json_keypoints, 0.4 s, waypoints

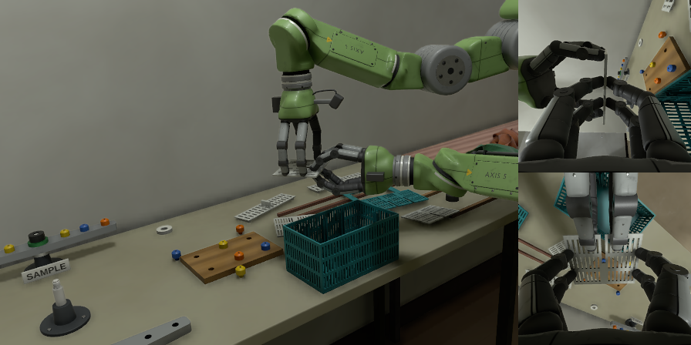R 516 47 227, 0 0 -100, 0 100 0, 88, tips 18 -53 147, 18 52 147, -18 52 147, -18 -55 146. L 481 47 212, 100 1 0, 0 0 -100, 0, tips 18 7 146, 18 -7 146, -18 -7 146, -18 7 146. Base. Camera 234 914 488, 38 -88 -29, -92 -37 -9
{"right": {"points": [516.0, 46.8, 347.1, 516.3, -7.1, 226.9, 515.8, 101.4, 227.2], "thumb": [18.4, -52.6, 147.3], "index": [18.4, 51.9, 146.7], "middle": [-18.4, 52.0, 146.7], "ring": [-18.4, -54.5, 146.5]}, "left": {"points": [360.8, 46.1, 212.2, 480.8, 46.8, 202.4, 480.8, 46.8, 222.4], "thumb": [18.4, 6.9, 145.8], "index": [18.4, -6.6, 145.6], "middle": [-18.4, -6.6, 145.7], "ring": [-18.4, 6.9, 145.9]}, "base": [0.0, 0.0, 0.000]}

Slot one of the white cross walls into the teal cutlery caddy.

{"right": {"points": [522.5, 51.2, 343.9, 522.1, 4.5, 223.9, 522.0, 98.2, 224.0], "thumb": [18.4, -44.6, 147.6], "index": [18.4, 37.4, 147.3], "middle": [-18.4, 37.4, 147.3], "ring": [-18.4, -35.5, 146.4]}, "left": {"points": [366.1, 49.6, 210.0, 486.0, 50.3, 199.5, 486.1, 50.4, 219.5], "thumb": [18.4, -7.7, 138.5], "index": [18.4, 13.4, 135.3], "middle": [-18.4, 14.2, 134.4], "ring": [-18.4, -14.7, 134.5]}, "base": [0.3, 0.1, 0.000]}
